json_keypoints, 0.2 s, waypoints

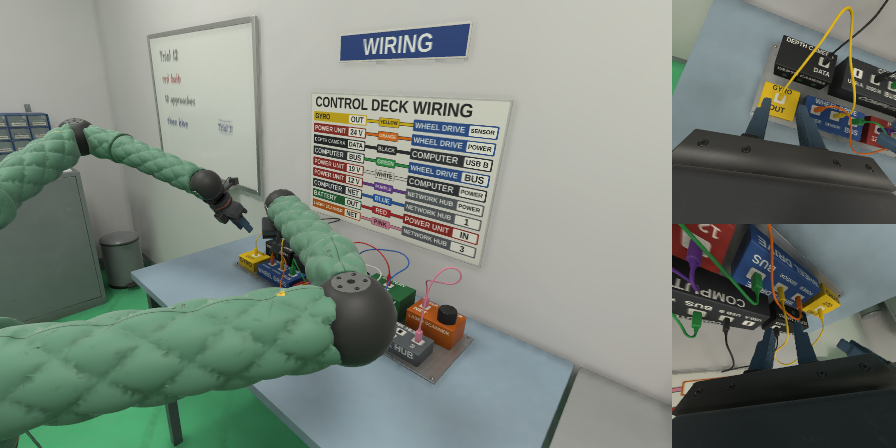R 806 109 154, 32 56 -76, -87 49 -1, 26. L 762 279 161, 59 15 -79, 25 -97 1, 36. Base. Camera 299 -764 587, 60 73 -34, 78 -62 4
{"right": {"points": [767.5, 41.9, 245.4, 826.2, 97.6, 153.8, 786.0, 120.3, 153.5]}, "left": {"points": [690.4, 260.9, 255.6, 768.5, 251.8, 160.8, 754.6, 305.6, 160.4]}, "base": [0.0, 0.0, 0.000]}

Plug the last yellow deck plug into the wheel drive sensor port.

{"right": {"points": [752.8, 14.0, 285.2, 817.7, 60.7, 192.1, 775.6, 90.6, 192.0]}, "left": {"points": [657.4, 243.6, 297.7, 735.7, 232.8, 202.7, 720.8, 290.3, 202.4]}}
